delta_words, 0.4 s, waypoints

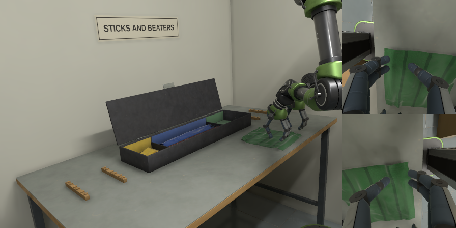R 608 440 1351, 0 100 0, 66 0 -75, 38, tips 0 -28 145, 12 27 147, -12 27 147. L 460 440 1211, 0 100 0, -71 0 70, 38, tips 0 28 146, 12 -27 147, -12 -27 146. Base. Camera 1295, -2 24 97, 100 8 0

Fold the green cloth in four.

R left 68 up 53 away 66 tipaway 0 open 1t500500500i500500500m500500500 L left 62 up 54 away 70 close 1t500500500i500499501m500500500 B500500500
